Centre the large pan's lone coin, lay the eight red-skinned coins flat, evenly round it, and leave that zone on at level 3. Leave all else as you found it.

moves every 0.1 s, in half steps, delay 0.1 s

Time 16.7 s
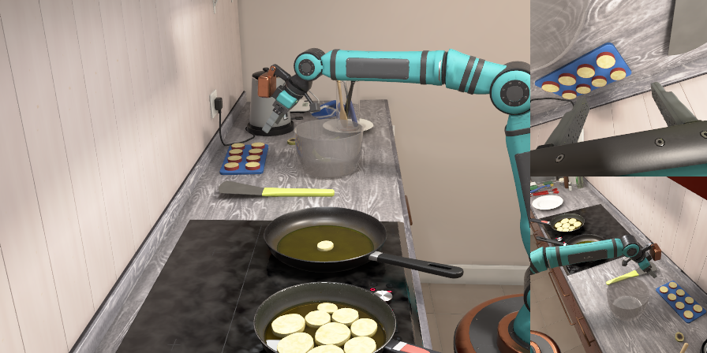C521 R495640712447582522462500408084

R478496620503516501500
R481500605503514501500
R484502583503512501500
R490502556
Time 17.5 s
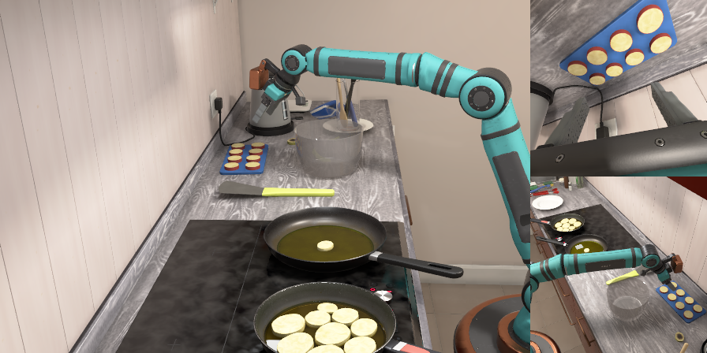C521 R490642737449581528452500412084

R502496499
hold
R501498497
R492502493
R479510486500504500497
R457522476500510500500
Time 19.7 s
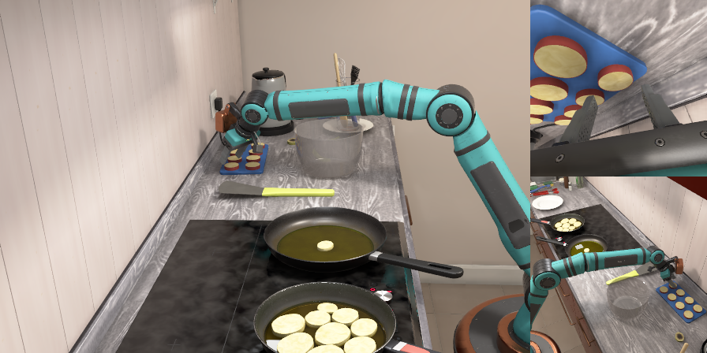C521 R463671723459581541430500428060

R503496497
R503494497
hold
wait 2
R504504499
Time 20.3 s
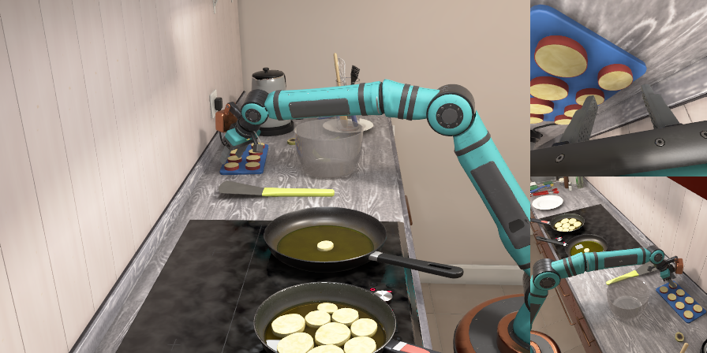C521 R463670722458581541430500428060

R504512499
R504520499
R503520500
R503516500
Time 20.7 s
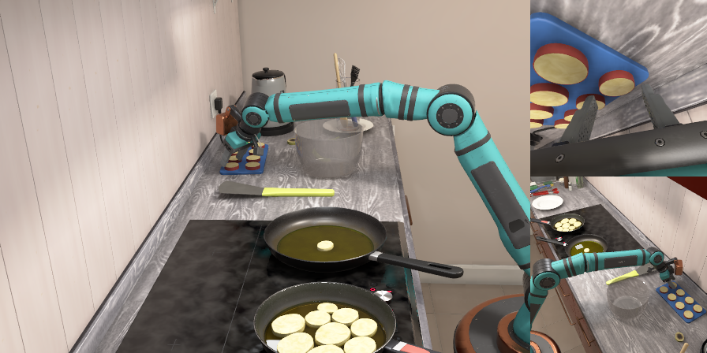C521 R463674722458581541430500428060

R501510499
hold
hold
R503496500
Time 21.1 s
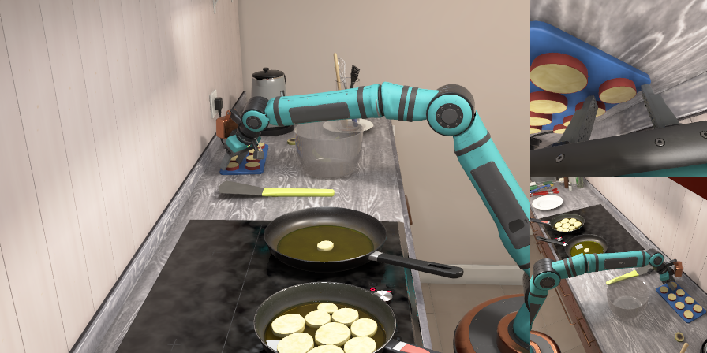C521 R463676722458581541430500428060

R503496500500500500497
hold
R503496500500500500497
hold
R503496497500500500497
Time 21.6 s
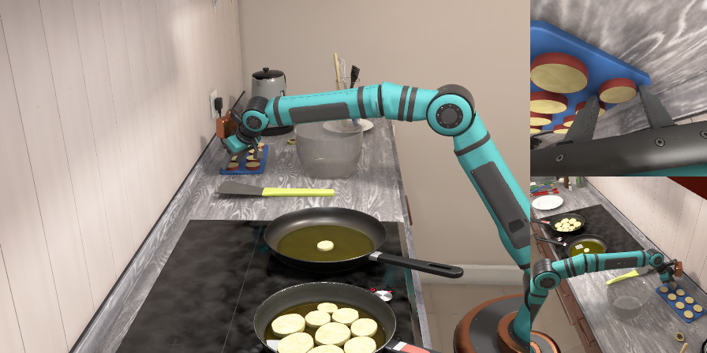C521 R463676722458581540430500428054

R503496497
R503496497500500500497
R503496500
R503496500501500501497
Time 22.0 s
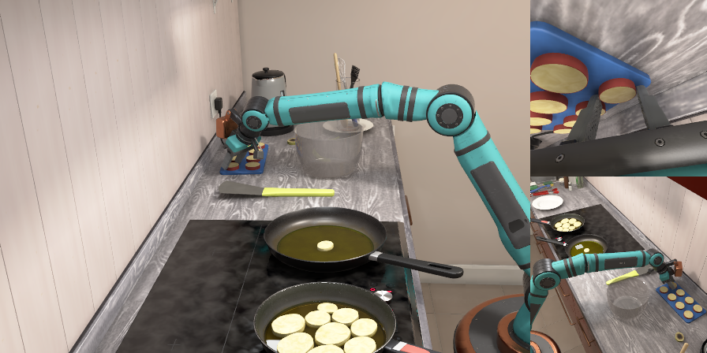C521 R463676722459582540430500428048

hold
hold
hold
R501484499
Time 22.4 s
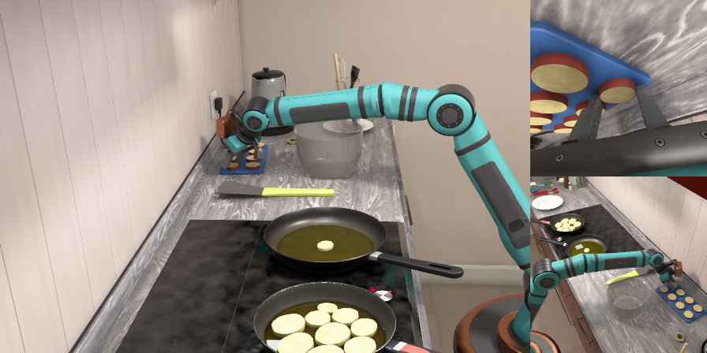C521 R463676722458581541430500428046

R503468494
R506438486
R512414472500496500500
R516400448500492500500
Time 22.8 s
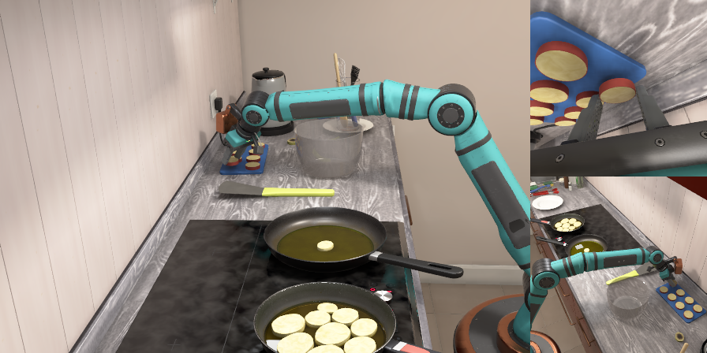C521 R463669721458581541430500428046

R524404424500486500500
R529418402500482500500
R533434390500478500500
R536452381497476500500
